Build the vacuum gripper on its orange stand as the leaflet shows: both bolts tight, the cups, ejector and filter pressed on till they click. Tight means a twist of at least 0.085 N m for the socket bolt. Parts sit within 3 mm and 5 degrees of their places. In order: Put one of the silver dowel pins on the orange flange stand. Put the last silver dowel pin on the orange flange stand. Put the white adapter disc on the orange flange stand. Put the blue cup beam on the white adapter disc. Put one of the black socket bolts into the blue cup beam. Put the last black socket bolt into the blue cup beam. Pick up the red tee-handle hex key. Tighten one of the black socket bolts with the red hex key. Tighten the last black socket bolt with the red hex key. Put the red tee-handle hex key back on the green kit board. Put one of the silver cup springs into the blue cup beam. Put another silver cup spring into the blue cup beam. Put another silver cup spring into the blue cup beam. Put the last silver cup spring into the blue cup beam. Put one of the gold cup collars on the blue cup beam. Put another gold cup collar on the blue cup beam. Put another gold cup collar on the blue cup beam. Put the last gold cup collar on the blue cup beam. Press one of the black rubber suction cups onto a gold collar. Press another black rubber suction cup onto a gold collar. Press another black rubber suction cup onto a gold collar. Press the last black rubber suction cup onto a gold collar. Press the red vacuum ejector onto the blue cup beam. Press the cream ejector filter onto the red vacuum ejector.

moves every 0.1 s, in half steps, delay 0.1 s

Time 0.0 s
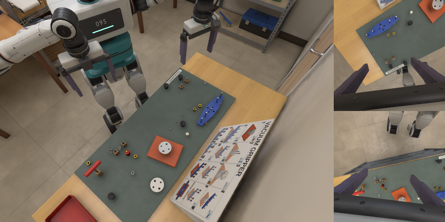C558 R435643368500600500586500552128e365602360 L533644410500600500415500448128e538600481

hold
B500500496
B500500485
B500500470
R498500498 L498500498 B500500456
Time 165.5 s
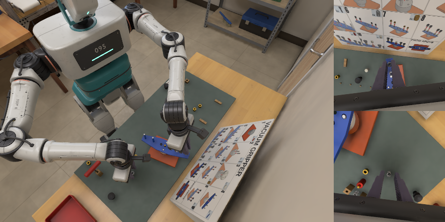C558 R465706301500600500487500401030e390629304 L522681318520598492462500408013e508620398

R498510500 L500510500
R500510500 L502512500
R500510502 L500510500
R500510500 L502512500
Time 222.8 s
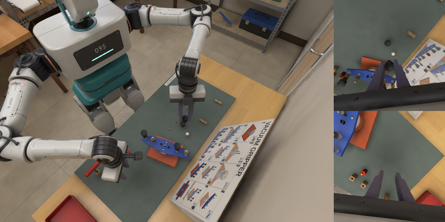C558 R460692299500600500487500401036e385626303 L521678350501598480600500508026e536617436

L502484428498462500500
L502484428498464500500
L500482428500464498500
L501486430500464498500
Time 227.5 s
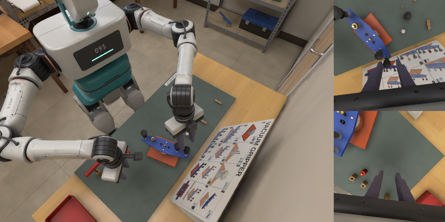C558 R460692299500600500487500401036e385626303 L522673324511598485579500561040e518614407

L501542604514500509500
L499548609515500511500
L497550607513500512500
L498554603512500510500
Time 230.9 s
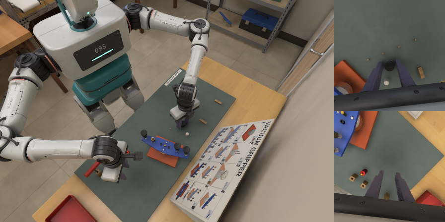C558 R460692299500600500487500401036e385626303 L521709361500600500579500561029e536630433

hold
hold
L500494500
L500480498
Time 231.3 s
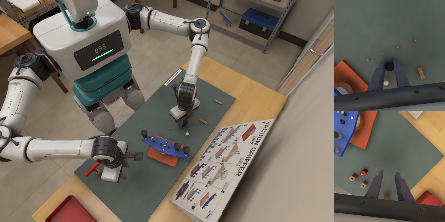C558 R460692299500600500487500401036e385626303 L521709361500600500579500561026e536630434

L495462495
L482440485
L465428471e484462467
L447434454e475464450
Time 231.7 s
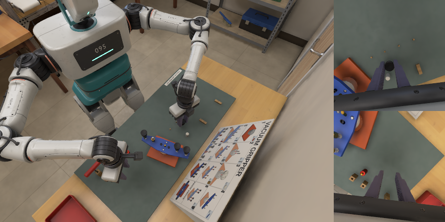C558 R460692299500600500487500401036e385626303 L519701360500600500579500561026e536626433

L435446445e466472438
L432450443e458474431
L432450441
L432450441
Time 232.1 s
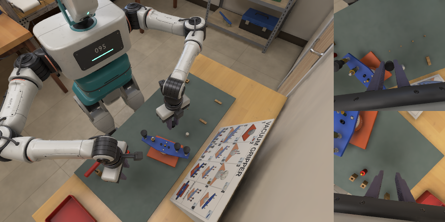C558 R460693299500600500487500401036e385626303 L506688348500600500579500561026e529619420

L432452441
L435458445
L444472453
L467502472
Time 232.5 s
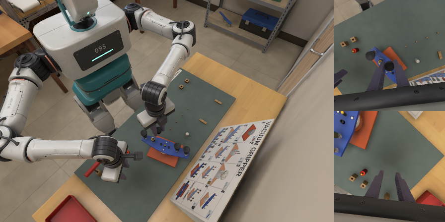C558 R460692299500600500487500401036e385626303 L491678336500600500579500561026e517614406

L490520490
L500516498
hold
hold
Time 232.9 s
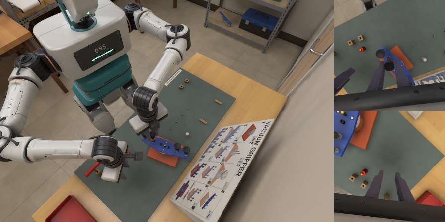C558 R460692299500600500487500401036e385626303 L487679332500600500579500561026e513615403

hold
L500502502
L500506502
L500510500
L500512498
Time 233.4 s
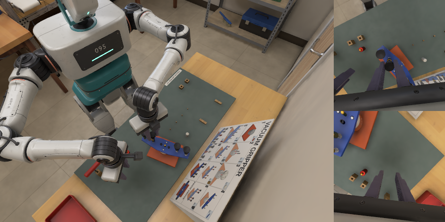C558 R460692299500600500487500401036e385626303 L487680332500600500579500561026e513615403

L498510500
L500510500
L500510500
L500512500
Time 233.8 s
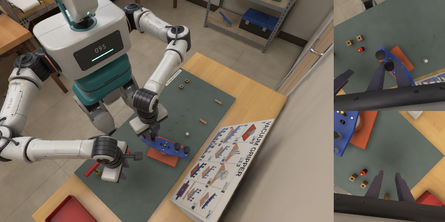C558 R460692299500600500487500401036e385626303 L487682332500600500579500561026e513616403

L500510500
L500510500
hold
hold
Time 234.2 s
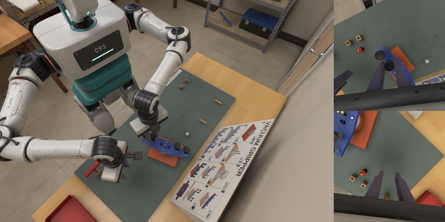C558 R460692299500600500487500401036e385626303 L487683332500600500579500561026e514617403

L500500500
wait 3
L500500500500500500515
L500500500500500500514
hold
hold
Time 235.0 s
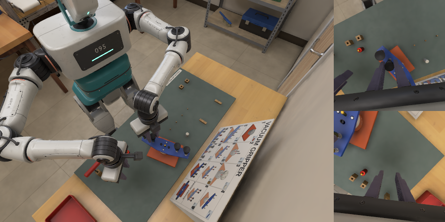C558 R460692299500600500487500401036e385626303 L487683332500600500579500561026e514617403

hold
hold
L500498500
L500490500
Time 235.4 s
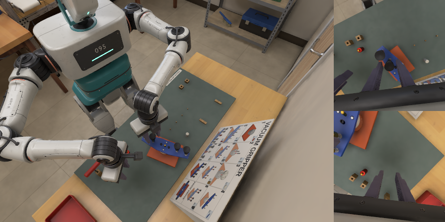C558 R460692299500600500487500401036e385626303 L487683332500600500579500561040e514617403

L502474502
L510448506
R500500502 L525438513
R498500517 L553470525
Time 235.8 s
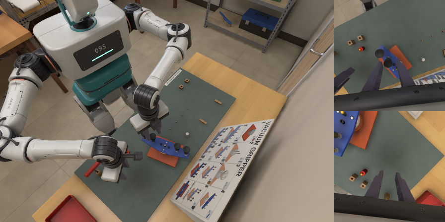C558 R460692299500600500487500401036e385626303 L488675333500600500579500561040e514614404

R496502536 L578512536502500500492
R493506563 L587534540
R490508586 L587536540
R488514595 L585536543
